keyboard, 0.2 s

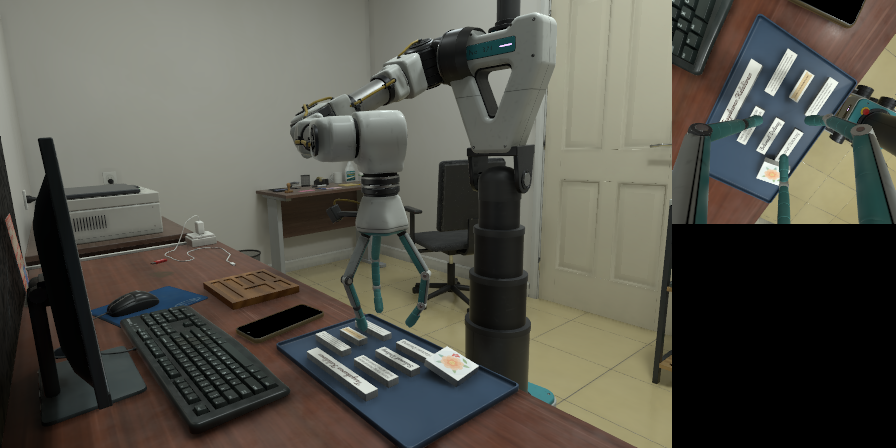R 67 284 670, 0 100 2, 81 -1 58, 72, tips 0 -43 200, 37 21 200, -37 21 200. Base. Camera 355, -1 18 98, 100 5 0

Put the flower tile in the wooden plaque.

> d32 f2 s23 i3 q2 j3 z4
